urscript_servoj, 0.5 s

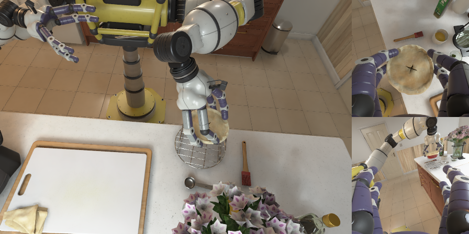R joints 43 59 -13 144 110 -42 99, 442 -117 265, 21 97 -7, 95 -22 -24, 202, tips 29 -117 235, 29 116 235, -29 116 235, -29 -116 235. L joints 127 29 -113 79 -92 103 16, 842 440 193, 23 51 -83, 92 -40 1, 90, tips 29 65 236, 29 -50 235, -29 -85 235, -29 85 235. Torso joints 461. Camera 1277 244 866, -57 7 -82, 0 100 8
servoj([0.7592, 1.0310, -0.2340, 2.5064, 1.9192, -0.7275, 1.7256]) # right
rq_move(0) # right
set_thumb([0.029, -0.117, 0.235]) # right
set_index([0.029, 0.116, 0.235]) # right
set_middle([-0.029, 0.116, 0.235]) # right
set_ring([-0.029, -0.116, 0.235]) # right
servoj([2.2142, 0.5024, -1.9730, 1.3746, -1.6021, 1.8045, 0.2765]) # left
rq_move(142) # left
set_thumb([0.029, 0.065, 0.236]) # left
set_index([0.029, -0.050, 0.235]) # left
set_middle([-0.029, -0.085, 0.235]) # left
set_ring([-0.029, 0.085, 0.235]) # left
set_torso([0.461])

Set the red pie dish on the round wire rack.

servoj([0.7584, 1.0316, -0.2329, 2.5069, 1.9199, -0.7275, 1.7253]) # right
servoj([2.2134, 0.4977, -1.9703, 1.3606, -1.5949, 1.8140, 0.2698]) # left
set_thumb([0.029, 0.064, 0.236]) # left
set_index([0.029, -0.049, 0.235]) # left
set_middle([-0.029, -0.048, 0.234]) # left
set_ring([-0.029, 0.048, 0.234]) # left
